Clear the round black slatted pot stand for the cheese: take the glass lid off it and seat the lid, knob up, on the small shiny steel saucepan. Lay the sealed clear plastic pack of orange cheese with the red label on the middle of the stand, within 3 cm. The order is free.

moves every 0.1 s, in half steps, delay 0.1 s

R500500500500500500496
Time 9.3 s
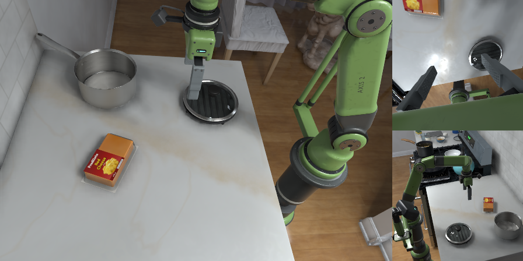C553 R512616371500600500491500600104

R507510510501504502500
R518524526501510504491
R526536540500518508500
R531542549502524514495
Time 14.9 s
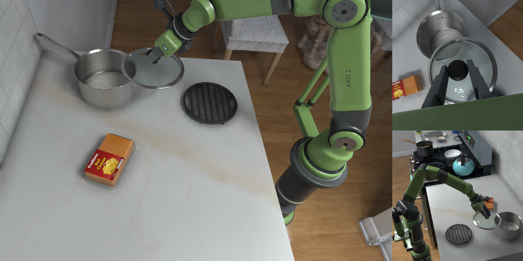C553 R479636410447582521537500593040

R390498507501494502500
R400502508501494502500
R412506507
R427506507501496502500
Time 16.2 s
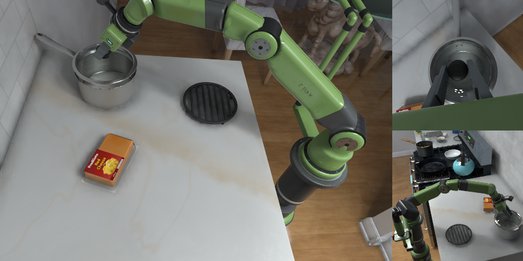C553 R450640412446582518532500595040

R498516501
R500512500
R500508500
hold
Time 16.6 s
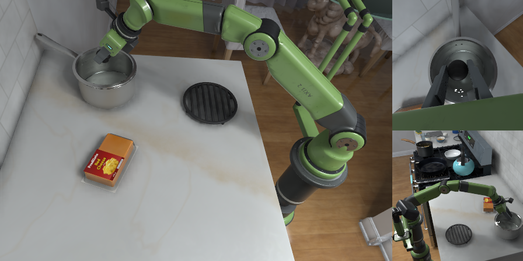C553 R450643412446582518532500595040

R500504500
hold
hold
R498502501500500500516
hold
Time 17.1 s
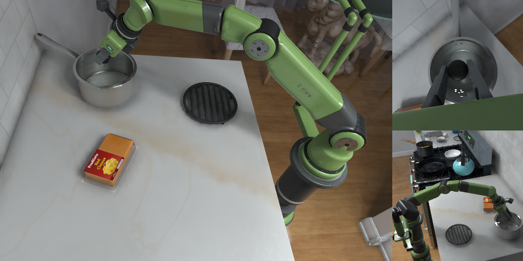C553 R450643412446582518532500595041

hold
hold
hold
hold
R513476494500500500540
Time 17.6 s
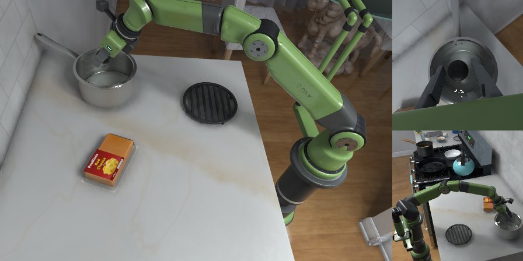C553 R449643412446582518532500595056

R524452483500498500540
R531448458503488495540
R533468436505476490536
R528484431508470485500
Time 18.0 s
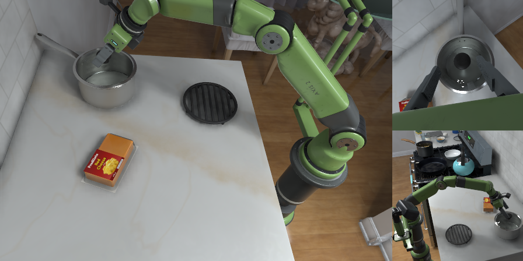C553 R455635404447583515523497597096

R518498441510468483500
R514508448508468483500
R513512450508466483500
R511512451508466483500
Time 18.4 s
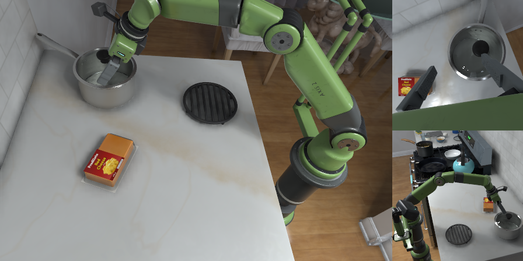C553 R459635392455589509499489599104

R509514454508466483500
R511514453508466485500
R512514455506466486500
R511514453506466486500
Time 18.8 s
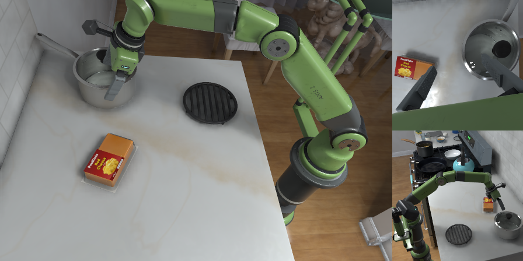C553 R462639381464593503469485594104

R510516455506466486500
R509516454504464486500
R510516455504464486500
R510516455504466486500
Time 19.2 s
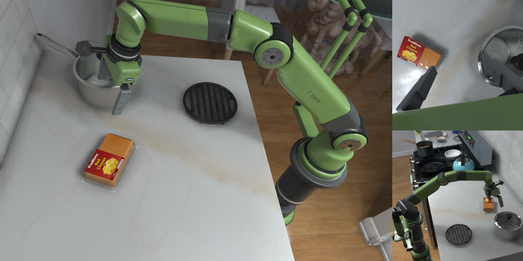C553 R463641373472596499448486584104

R510518455504464486500
R511518457502464487500
R511520457502464487500
R511520459503464489500
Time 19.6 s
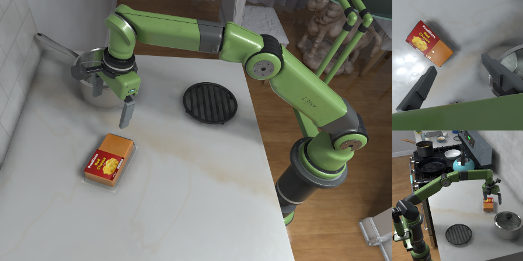C553 R466645363483598496426490567104

R511522457503464489500
R511522459501464489500
R511524457501464489500
R510526455500466492500
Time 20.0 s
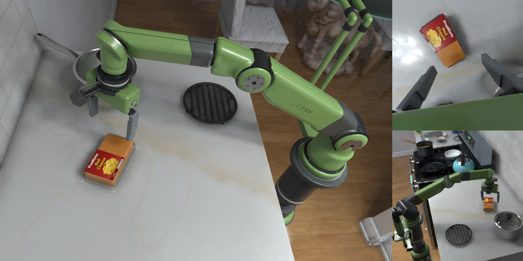C553 R468651353493600494409496542104

R509530452500470494500
R509530454500476494500
R508528462500484494500
R504516478
